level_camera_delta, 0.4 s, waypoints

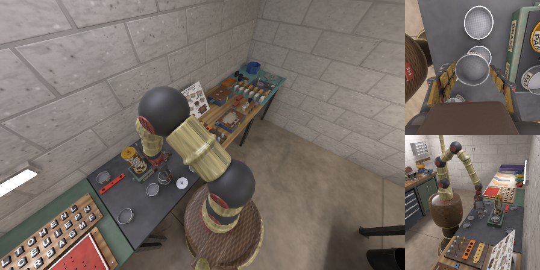R -242 846 341, 0 100 -2, -77 1 64, 79. Base. Camera 961, 0 79 62, 100 0 0

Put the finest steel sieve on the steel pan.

R449468623501500500490 B500500500
